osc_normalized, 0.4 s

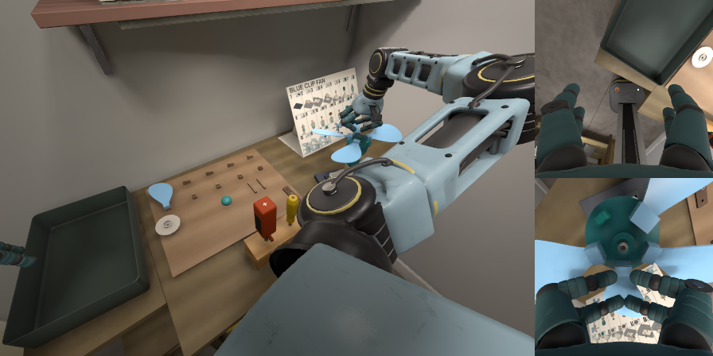R 119 -753 1020, 11 -15 -98, 89 46 3, 12, tips 19 -14 107, 19 14 107, -19 8 108, -19 -7 108. L 510 45 1078, 0 0 -100, 0 -100 0, 112, tips 19 66 131, 19 -66 131, -19 -66 131, -19 66 131. Base. Head -62 45. Camera 90 -75 1403, 33 -62 -71, -88 -47 0

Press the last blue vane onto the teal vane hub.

[0.000, 0.000, 0.048, 0.000, 0.000, 0.000, 0.63, 0.000, -0.007, 0.009, 0.000, 0.008, 0.003, 0.000, 0.052, 0.002, 0.000, -0.052, 0.002, 0.000, 0.000, 0.000, 0.000, 0.000, 0.000, -1.00, 0.000, 0.000, 0.000, 0.000, 0.000, 0.000, 0.000, 0.000, 0.000, 0.000, 0.000, 0.000, 0.000, 0.000, 0.000, 0.000, 0.000]
